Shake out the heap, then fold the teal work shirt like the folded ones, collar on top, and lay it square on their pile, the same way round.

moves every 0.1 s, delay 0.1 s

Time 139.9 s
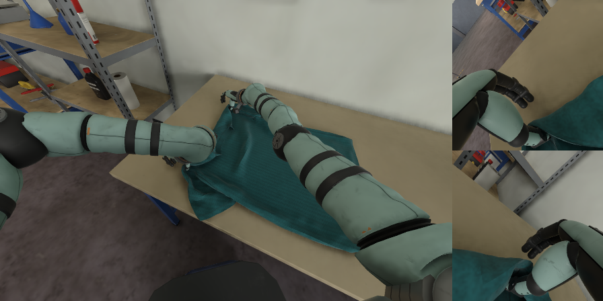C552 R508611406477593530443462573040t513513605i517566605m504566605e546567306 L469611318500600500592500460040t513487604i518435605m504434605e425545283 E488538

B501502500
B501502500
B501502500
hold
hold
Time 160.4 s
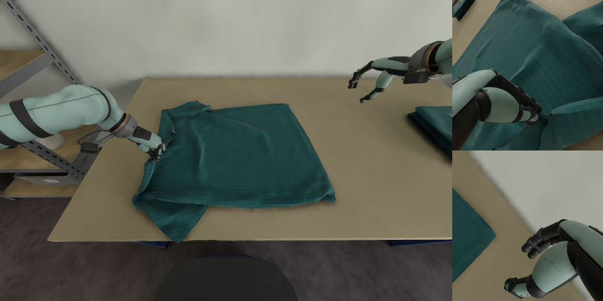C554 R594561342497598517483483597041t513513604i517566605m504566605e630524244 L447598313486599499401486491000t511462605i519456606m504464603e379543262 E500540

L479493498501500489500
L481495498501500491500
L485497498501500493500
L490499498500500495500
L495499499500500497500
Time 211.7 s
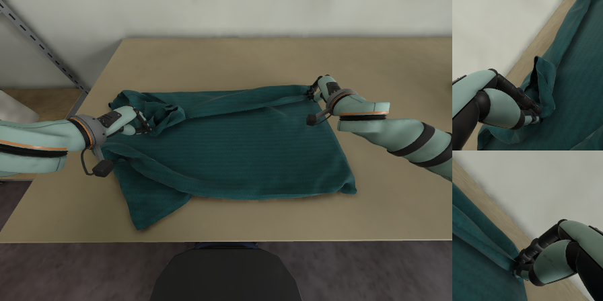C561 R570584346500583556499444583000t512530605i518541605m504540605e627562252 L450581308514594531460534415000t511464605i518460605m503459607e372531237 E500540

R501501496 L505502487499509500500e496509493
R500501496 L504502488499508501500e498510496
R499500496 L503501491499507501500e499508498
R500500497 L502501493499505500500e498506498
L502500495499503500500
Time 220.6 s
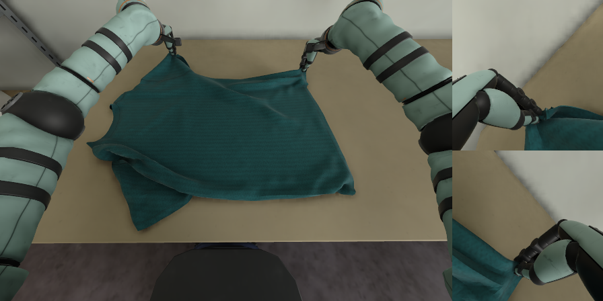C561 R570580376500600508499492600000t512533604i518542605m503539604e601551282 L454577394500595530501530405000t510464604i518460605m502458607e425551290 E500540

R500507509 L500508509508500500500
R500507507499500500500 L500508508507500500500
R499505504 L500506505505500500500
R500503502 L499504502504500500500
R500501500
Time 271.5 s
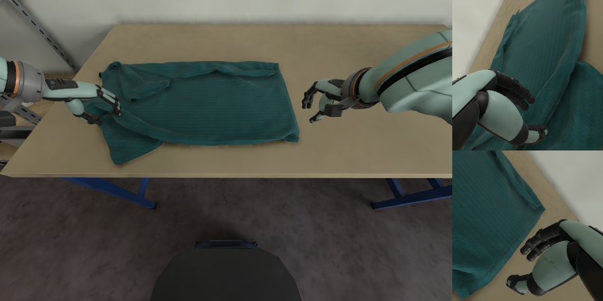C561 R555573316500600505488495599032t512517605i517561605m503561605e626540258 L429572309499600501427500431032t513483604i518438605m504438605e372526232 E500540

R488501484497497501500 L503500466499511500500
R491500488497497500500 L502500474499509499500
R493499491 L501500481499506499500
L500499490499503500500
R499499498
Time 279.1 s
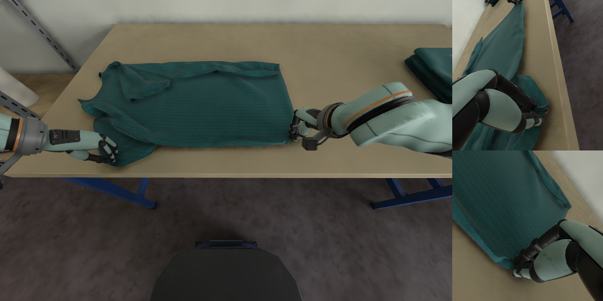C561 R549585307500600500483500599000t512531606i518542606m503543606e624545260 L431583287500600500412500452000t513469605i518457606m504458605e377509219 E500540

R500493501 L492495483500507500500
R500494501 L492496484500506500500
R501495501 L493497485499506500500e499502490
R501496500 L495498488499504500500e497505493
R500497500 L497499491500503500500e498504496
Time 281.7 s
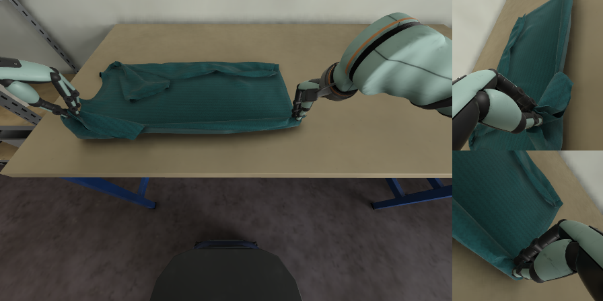C561 R549575317501599488491512599000t512531606i518542605m503543606e618541268 L426556303498600496435496424000t513468605i518457606m504458605e375516224 E500540

R500496510497500500500 L500492531500488502500
R500496511497500500500 L501493531500488502500
R501497511497500500500 L502494531499487502500
R501498511497500500500 L502496531499487502500
R501498511497500500500 L502498531500488502500
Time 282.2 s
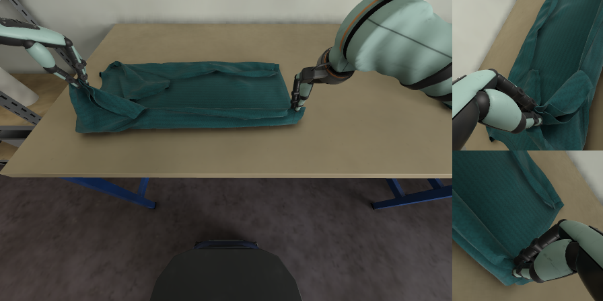C561 R549574324502598481491519598000t512530606i518542605m503543606e615540272 L425552320498600493455493411000t512468605i518457606m504458605e375532246 E500540

R500499510498500500500 L501500531500489502500
R500499511498500499500 L501502531500490501500
R500500511497501499500 L501503531501491501500
R501501510497501500500 L500505531501491501500
R501501510497500500500 L501506531500490501500
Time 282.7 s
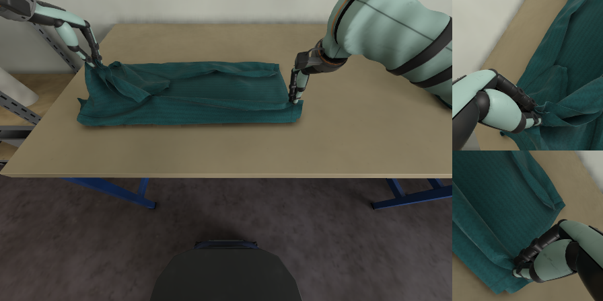C561 R549574330503597475492525597000t512530606i518542605m503543606e610541276 L426553338498600491475491404000t512468605i518457606m504457605e384536262 E500540

R501501511497500500500 L501508530500490501500
R500502511497500500500 L501509530500490501500
R500502510497500500500 L501509529500490502500
R500502509497500500500 L501510529501490502500
R500503510497500499500 L500512528501490501500
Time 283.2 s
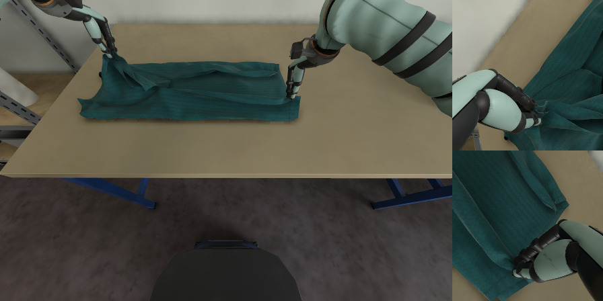C561 R549576336503595469492531595000t512530606i518542605m503543606e605542279 L426558355500599488494488401000t512468605i518457606m504457605e395538274 E500540

R500504510497500499500 L500514527502489501500
R501505509496500499500 L500518525502489502500
R500506507496500500500 L501520521503489502500
R500506506496500500500 L501520518503490501500
R500506504497500500500 L500519514502492501500
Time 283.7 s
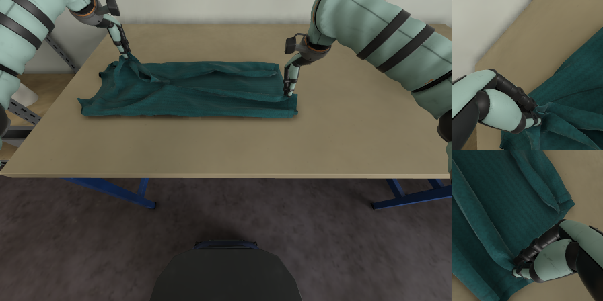C561 R549579342504592461492539592000t512530606i518542605m503543606e600543283 L426568370501599490515490402000t512468605i518457606m504457605e406541283 E500540

R500504503498500500500 L500515510502494501500
R500502502498500499500 L500510506502496501500
R500500500 L500505502
R500499499500500500500
hold
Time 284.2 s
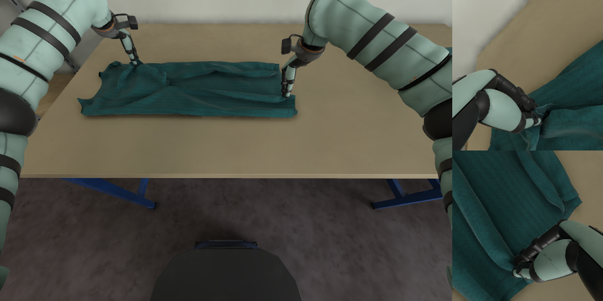C561 R549582344505590457492543590000t512530606i518542605m503543605e596544285 L426576376502600492525492404000t512468605i518457606m504457605e412544286 E500540

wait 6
L501498498
hold
hold
hold
hold
R500499500 L500499498499500500500
R501500501499500500500 L500501499498500499500
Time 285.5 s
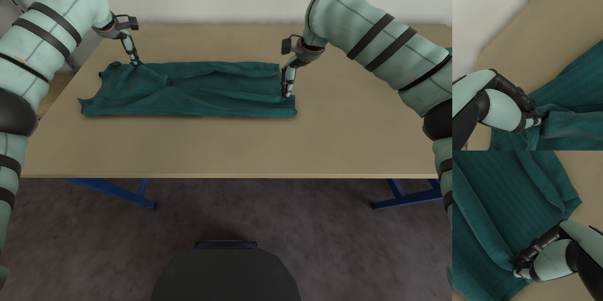C561 R549582344504590457492543590000t512530606i518542605m503543605e597544285 L426576376501600492525492404000t512468605i518457606m504457605e412544286 E500540

R501500502 L500503500497499499500
R500501503499500500500 L501504500496500499500
R501501504499500500500 L501505500495500499500
R501501504499500500500 L501506500494500498500
R500501503499500500500 L501506499495500498500
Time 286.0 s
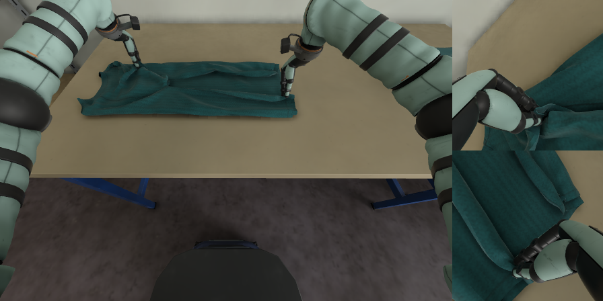C561 R550583346504589455492545589000t512530606i518542605m503543605e594545286 L426579377504599484525484405000t512468605i518457606m504457605e417543288 E500540

R500501503499500500500 L501505498496499499500
R501501502 L500503498497499499500
R501500501 L501502498497500500500
R500499500500500500500
hold
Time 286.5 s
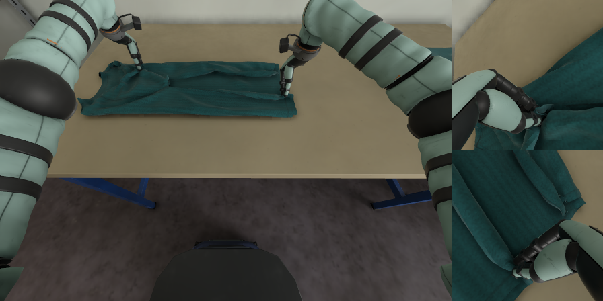C561 R550584348504588454492547588000t512530606i518542605m503543605e592545287 L426582378506597477525476406000t512468605i518457606m504457605e430539292 E500540

L500498494
hold
hold
hold
hold
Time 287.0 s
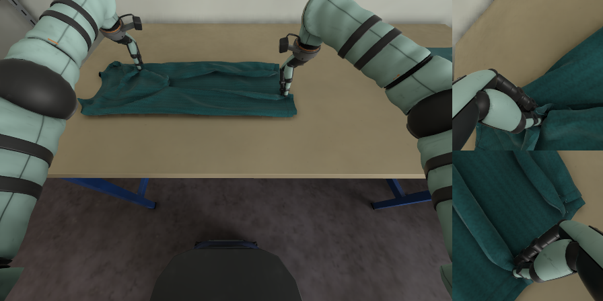C561 R550584348504588453492547588000t512530606i518542605m503543605e592545287 L426582378506597477525476406000t512468605i518457606m504457605e431539292 E500540

hold
Rt506539478i496475486m501488493 Lt506465480i497523487m500512493
Rt504528487i498486492m501496496 Lt504476488i498513493m500504496
Rt501505496i499504499m500509499 Lt502498497i500492500m499492499
Rt501490499i500516501m499515500 Lt501512500i500484501m499485500
Rt501486499i500518500m499515500 Lt501515500i498482500m499485500
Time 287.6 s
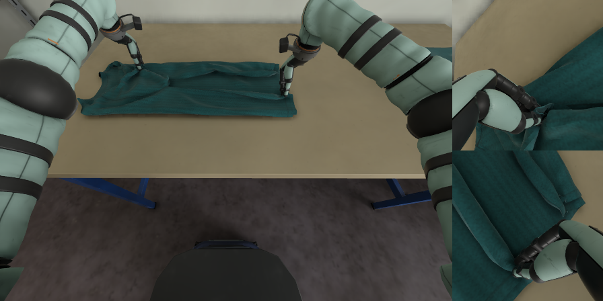C561 R550584348504588453492547588000t512531605i517543605m504545605e592545287 L426582378506597477525476406000t512467604i520456605m504455605e431539292 E500540

Rt501485500i500516499m500511500 Lt500516501i498486499m500489500
Rt500493500i500507499m500505500 Lt500507500i499495499m500495500
Rt500498500i500501500m500501500 Lm500499500
Rt500501500
Li500501500
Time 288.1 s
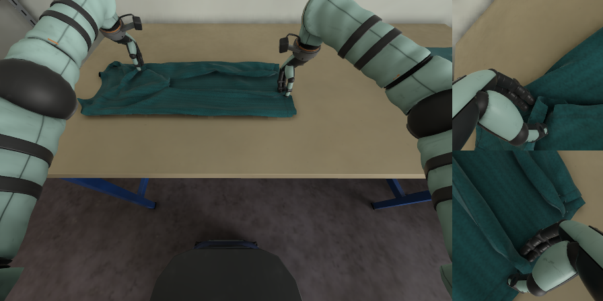C561 R550584348504588453492547588030t513518604i517561605m503560605e592545287 L426582378506597477525476406029t513482604i518440605m503440605e430539292 E500540

hold
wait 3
R500496499 L500496495502500500500
R501493499502500500500 L500494495503501500500
R500490500504500501500 L500491494504501500500
R501488500505500501500 L501488494506501501500
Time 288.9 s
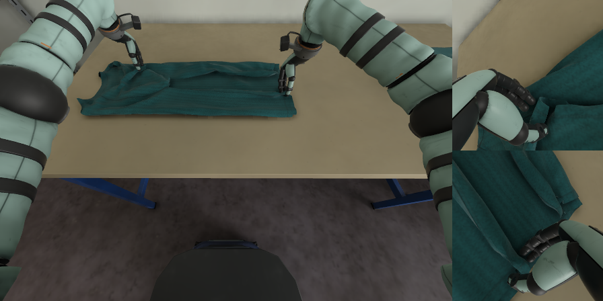C561 R550583348504589455492545589028t513519604i517560605m503560605e592545287 L426580378505598480525479405029t513482604i518440605m503440605e426541291 E500540

R502487500505500500500 L501486495508501501500
R501486501506501501500 L500486495508502501500
R501485501506501501500 L500486496507502501500
R502485501506500500500 L501485496507502501500
R501486501506500500500 L501486496507501502500
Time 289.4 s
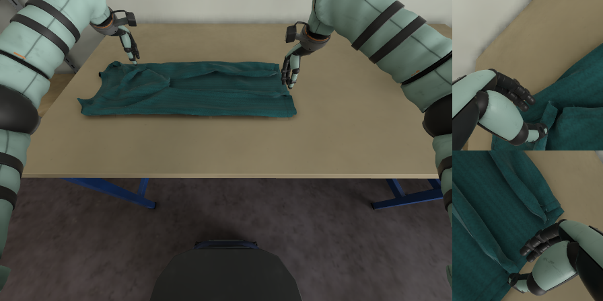C561 R550576350503594465492535593028t513519604i517560605m503560605e595543285 L426574377502600494522493403029t513482604i518440605m503440605e413543286 E500540

R501488500505500501500 L500488497507501502500
R501490500504500501500 L500490497505501500500
R501492500503500500500 L500492497503501500500
hold
L500498499501500500500
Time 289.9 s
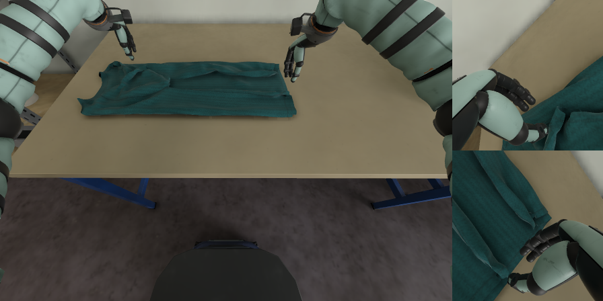C561 R551571351502596472492528596028t513519604i517560605m503560605e598541284 L426569377500600503521503402029t513482604i518440605m503440605e407543283 E500540

hold
L501498498
hold
L500498498 B501500499
B507496491
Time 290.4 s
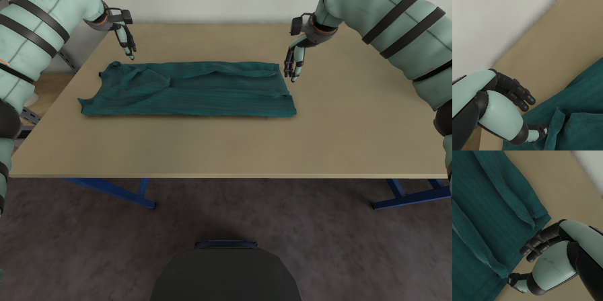C561 R551571351502596472492528596028t513519604i517560605m503560605e598541284 L426569377500600504521504402029t513482604i518440605m503440605e407543283 E500540

B518490476
B530483460
B539478448
B543475442
B543475442
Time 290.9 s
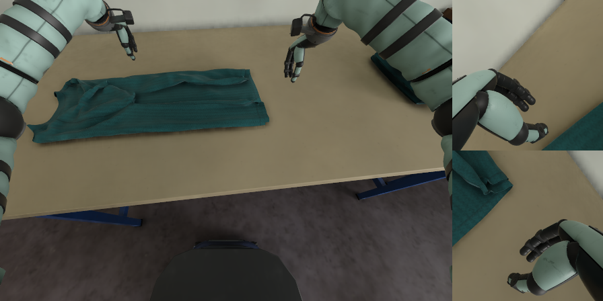C561 R551572352502596472492528596028t513519604i517560605m503560605e594541284 L426570377500600503521503402029t513482604i518440605m503440605e405544279 E500540

B539478448
B531483459
B519489474
hold
hold
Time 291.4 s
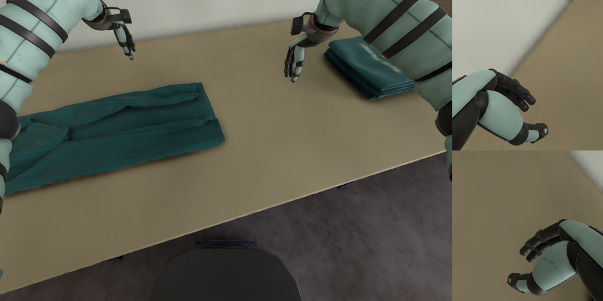C562 R550572350502596472492528596028t513519604i517560605m503560605e596540282 L425569376499600503521503402029t513482604i518440605m503440605e405543281 E500540

hold
hold
hold
hold
hold
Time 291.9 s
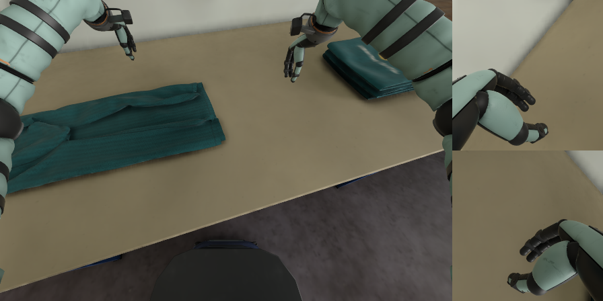C561 R551572351502596472492528596028t513519604i517560605m503560605e597541284 L426569377500600503521503402029t513482604i518440605m503440605e407543283 E500540

hold
hold
hold
R497498497501497500500t500495500i500504500m500505500 L502498497500502500500t500504500i500495500m500495500
R493496493501495501500i500505500 L503497495500504501500
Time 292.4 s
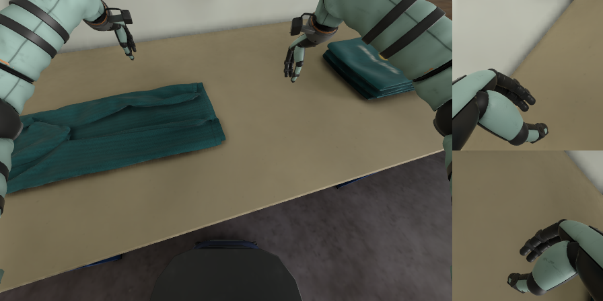C561 R550571351502596472491528596028t513519604i517560605m503560605e598541284 L426569377500600504520504402029t513482604i518440605m503440605e407543283 E500540

R489494490502492502500 L505496493501507501500
R485493488503489502500 L507495492501509500500
R483493487503487502500 L508495491500510501500
R482494486503486502500 L509496491500511501500
R482494485504486503500 L510497491500512501500
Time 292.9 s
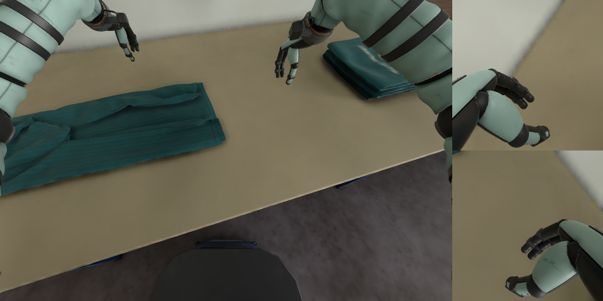C561 R543569346504597478472523593038t513514604i517565605m503565605e599542284 L429568373499600505505505400037t513485604i518435605m503435605e404544281 E500540

R482494485504486503500 L511497491500512501500
R482495486503485503500 L511496491501512501500
R482496486503485503500 L512497491501512500500
R482496486503485502500 L512497492500512500500
R483497486503486502500 L512497492500512501500
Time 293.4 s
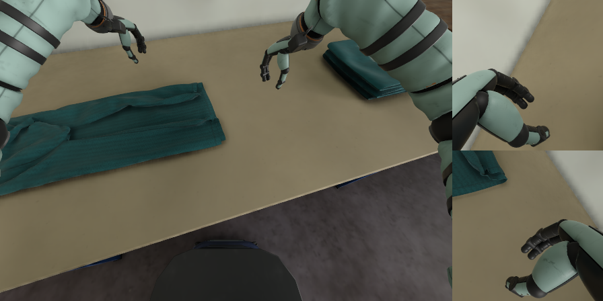C561 R533567339505599486446514583038t513514604i517565605m503565605e600545283 L435567369498600506482506402037t513485604i518435605m503435605e401546280 E500540

R483497487504486503500 L513498492500512501500
R484497487504485503500 L514498493500512501500
R484498487503485503500 L514498493500512501500
R484498487503486503500 L514498493501512501500
R484498487504486502500 L514498493501512501500
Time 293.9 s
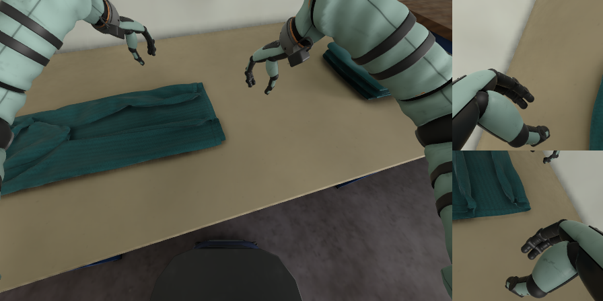C561 R523567332503600494425506566038t513514604i517565605m503565605e598549284 L443567366497600507459505409037t513485604i518435605m503435605e401547280 E500540

R485499487503485502500 L514498494500511501500
R485499487502485502500 L515498494500512501500
R485499487502485502500 L516499494500513500500
R486500488501485501500 L515500495500513500500
R486501489500485501500 L516501495500513501500
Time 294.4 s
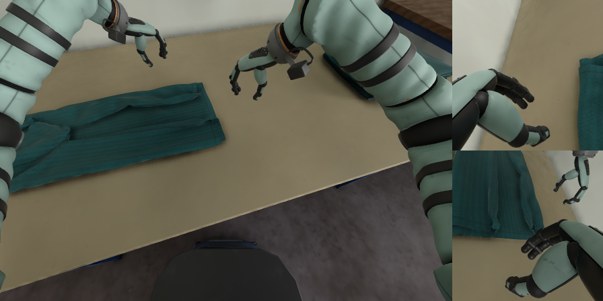C561 R515567326500600500409500542038t513514604i517565605m503565605e595553285 L451567363498600508439505421037t513485604i518435605m503435605e403548281 E500540

R485502489500485501500 L518502495500513501500
R486503488500485500500 L518504495499513501500
R487505488500485500500e484511504 L519505495499514501500
R487506489500485500500 L519506495500514501500
R487507489500485500500 L520507496500513501500
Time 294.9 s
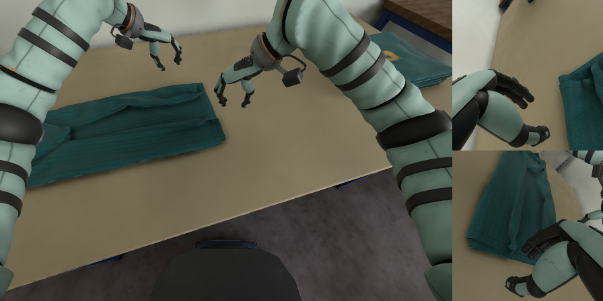C561 R507570320500600500401500514038t513514604i517565605m503565605e588557287 L461570361498600508421503439037t513485604i518435605m503435605e409550284 E500540

R487508489500485500500 L521508496500513501500
R487508490500485500500 L521508497500513501500
R488509490500485500500 L521508497500513502500
R489508490500486500500 L521508497500512501500
R490508491500488500500 L519507497500511501500
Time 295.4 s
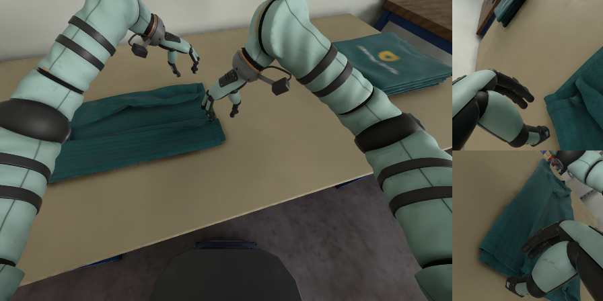C561 R500575315500600500401500485038t513514604i517565605m503565605e581561289 L472575360497600509408501461037t513485604i518435605m503435605e418553288 E500540

R493506493500491500500 L514505497500509501500
R495503495500494500500 L510503497500506501500
R497501497500497500500 L505501498
hold
hold
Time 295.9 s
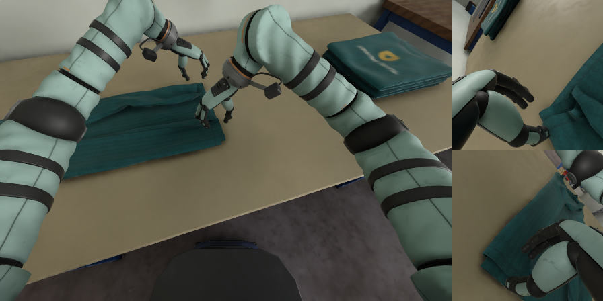C561 R496578312500600500404500472038t513514604i517565605m503565605e576562289 L478578360497600509404500472037t513485604i518435605m503435605e424553290 E500540

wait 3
R501498499
hold
hold
R501503499 L501502498
R501507498500499501500 L501506498499500499500
R500508498 L501508498
R500507498500500500500 L502507498
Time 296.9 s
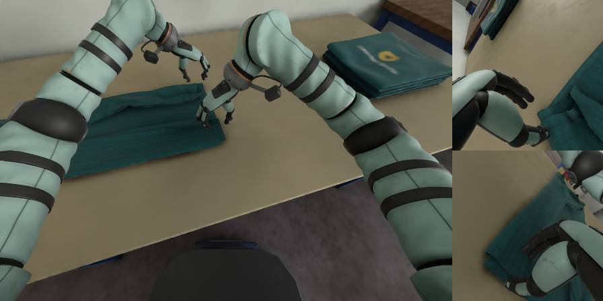C561 R497580312500600500404500472038t513514604i517565605m503565605e577564289 L478580360498600508404500472037t513485604i518435605m503435605e424555289 E500540

R500507498 L502506498
R500508498 L501507498499500500500
R500508498 L501508498
R500507498 L502507498
R500503499 L501503498
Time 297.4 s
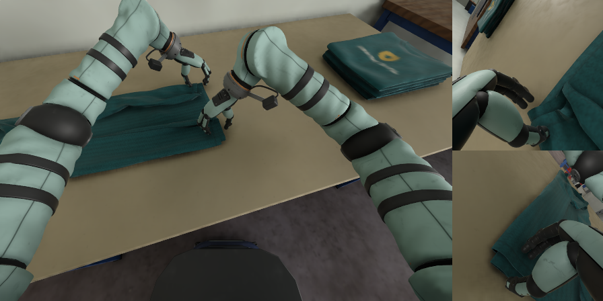C561 R497585312500600500404500472038t513514604i517565605m503565605e577567288 L478585360498600507404500472037t513485604i518435605m503435605e424557289 E500540

R500500499
hold
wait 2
R501499499 L501499499
R501500499 L501500499
R500501499 L500501499
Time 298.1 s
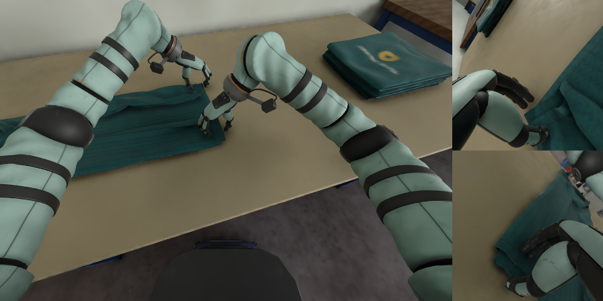C561 R497586312500600500404500472038t513514604i517565605m503565605e577568287 L479586360498600507404500472037t513485604i518435605m503435605e424558289 E500540

R500501499 L500501499
L500501499
R500501499 L500501498
Rm500500501 L500502499
hold
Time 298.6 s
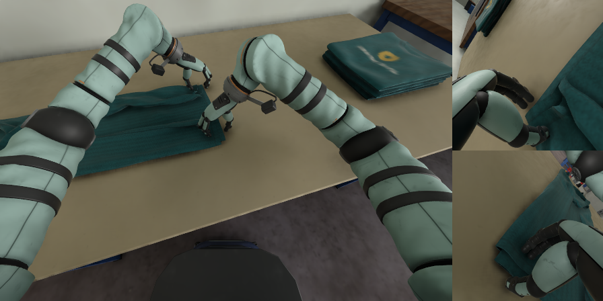C561 R496587312500600500404500472038t513514604i517564605m503564605e577569287 L479587360498600507404500472038t513486604i518435605m503435605e425559289 E500540

Ri501500500 Lt500501501
hold
L499501499
hold
Rm501501500
hold
Rt500502500i500498500m500498500 Lt500497500i500502500m500502500
Rt500505500i500495500m500496500 Lt500495500i500504500m500504500
Lm500504500
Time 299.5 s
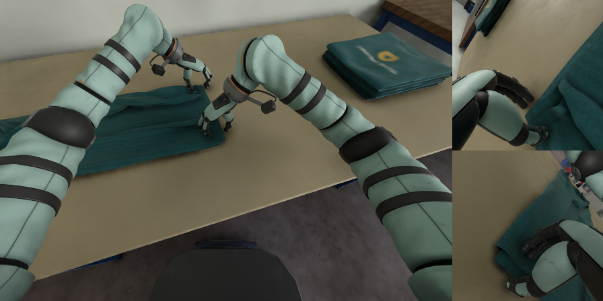C561 R496587312499600500404499472037t513515604i518564605m504564605e577569288 L479588360498600507404500472037t512485605i518436605m503435605e425559289 E500540

Rt500504500i500496500m500496500 L500500499t500495500i500504501m500504501
Rt500503500i500495500m500496500 Lt500495499i500504500m500504500
Rt500503500m500496500 Lt501494500i500505500m500505500
Rt500503500i500495500m500496500 Li500506500m500505500
Rt500503500i500495500m500496500 Li500505500m500505500
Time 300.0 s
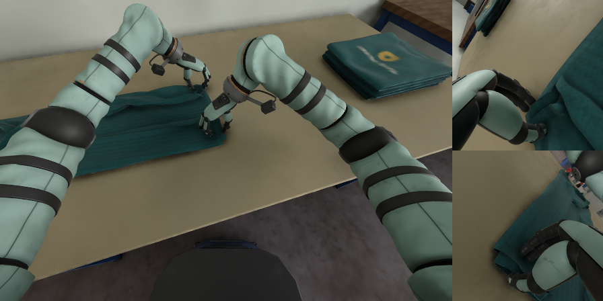C561 R496587312499600500404499472026t513520604i518559605m504558605e577569288 L479587360498600507404500472026t512481604i518442605m503442605e425559289 E500540

Rt500503500i500495500m500496500 Lt501495500i500505500m500505500
Rt500503500i500495500m500496500 Lt501494500i500506500m500505500
R502500500t499504500i500494500m500496500 Lt501494500i500505500m500505500
Ri500494500m500496500 Lt501493500i500506500m500505500
Rt500504500i500494499m500496500 Lt501493500i500506500m500506500
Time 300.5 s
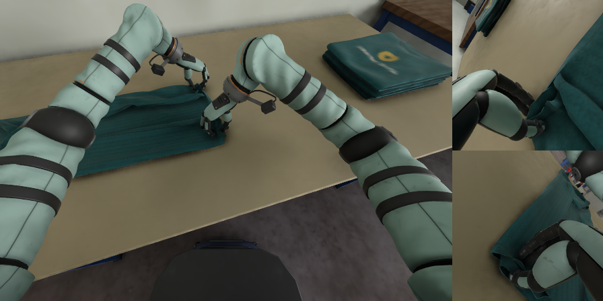C561 R497587312499600500404499472017t513524604i518553606m504553605e577569288 L479587360498600507404500472014t512477605i518450606m503449605e425559289 E500540

R501501499t500504500i500493499m500496500 Lt501492500i500506500m500506500
Rt500504500m500496500 Lt501491499i500507499m500506499
Rt500504500i500495500m500496500 Lt501496499i500507498m500507499
Rt500504500i499495500m500496500 L500500499i500507498m500507499
Rt500505500i499494499m500496500 Lm500507499
